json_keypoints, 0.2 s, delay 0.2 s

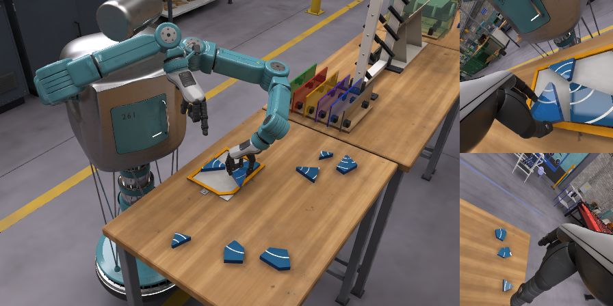R 485 16 372, 0 0 -100, 100 0 0, 72, tips 15 -12 123, 15 106 124, 6 44 75. L 422 219 61, 1 0 -100, 50 87 0, 28, tips 15 -17 124, 15 -76 125, 6 -44 63. Base. Camera 1354 -453 1028, -66 44 -61, 54 84 3
{"right": {"points": [485.0, 16.4, 492.3, 438.8, 16.4, 372.4, 530.8, 16.3, 372.3], "thumb": [15.1, -12.3, 123.0], "index": [15.5, 105.5, 123.8], "middle": [6.1, 43.9, 74.6]}, "left": {"points": [420.7, 219.2, 181.1, 433.9, 239.9, 61.2, 409.9, 197.9, 61.0], "thumb": [15.2, -17.0, 124.2], "index": [14.7, -76.5, 125.3], "middle": [6.3, -44.4, 62.8]}, "base": [0.0, 0.0, 0.000]}

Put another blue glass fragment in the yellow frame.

{"right": {"points": [484.8, 16.1, 492.5, 438.7, 16.1, 372.6, 530.5, 16.0, 372.5], "thumb": [15.0, -12.0, 123.1], "index": [15.7, 105.6, 124.2], "middle": [6.2, 44.0, 73.8]}, "left": {"points": [404.8, 217.3, 168.5, 416.8, 228.3, 48.4, 392.3, 205.9, 48.5], "thumb": [16.2, -30.7, 122.2], "index": [16.1, -63.1, 123.3], "middle": [6.3, -44.5, 62.7]}}
